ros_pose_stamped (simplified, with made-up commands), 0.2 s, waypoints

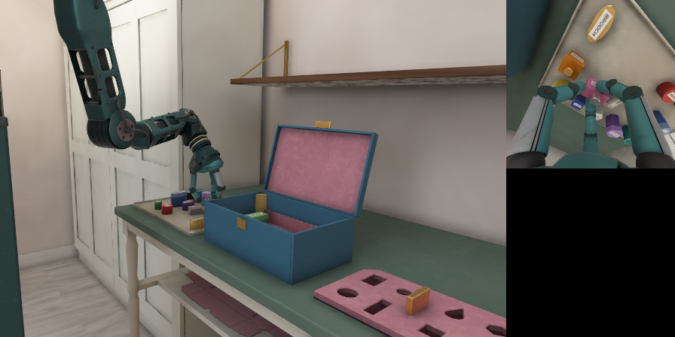R 434 68 62, 13 -4 -99, -21 98 -7, 20, tips 0 -18 152, 16 9 152, -16 9 152. Base. Camera -109 -907 349, 57 80 -17, 82 -58 2
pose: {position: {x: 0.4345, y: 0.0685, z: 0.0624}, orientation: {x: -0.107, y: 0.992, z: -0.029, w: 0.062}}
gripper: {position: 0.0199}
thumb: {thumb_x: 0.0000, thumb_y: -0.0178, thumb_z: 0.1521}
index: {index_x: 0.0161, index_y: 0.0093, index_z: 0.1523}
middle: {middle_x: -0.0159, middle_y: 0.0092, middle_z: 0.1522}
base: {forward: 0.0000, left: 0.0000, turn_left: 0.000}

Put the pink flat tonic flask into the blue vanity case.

pose: {position: {x: 0.4515, y: -0.0290, z: 0.1524}, orientation: {x: -0.107, y: 0.992, z: -0.033, w: 0.061}}
gripper: {position: 0.0051}
thumb: {thumb_x: 0.0000, thumb_y: -0.0101, thumb_z: 0.1479}
index: {index_x: 0.0050, index_y: 0.0028, index_z: 0.1461}
middle: {middle_x: -0.0049, middle_y: 0.0028, middle_z: 0.1462}
